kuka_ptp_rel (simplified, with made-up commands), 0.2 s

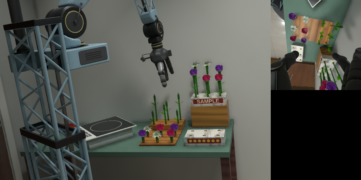R joints -3 41 -3 126 -17 8 -21, 590 -21 301, 9 -8 -99, 79 62 2, 112, tips 0 -69 176, 30 123 158, 0 67 178, -30 123 158. Torso joints 846. Camera -715 -1321 666, 63 75 -21, 74 -66 -13

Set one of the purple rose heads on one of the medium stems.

PTP_REL {A1 -1.35, A2 -0.14, A3 -1.47, A4 0.41, A5 0.91, A6 -0.52, A7 1.65}
GRIP(112.6)
SET_index({index_x 0.0, index_y 0.5, index_z -1.3})
SET_ring({ring_x 0.0, ring_y 0.5, ring_z -1.3})
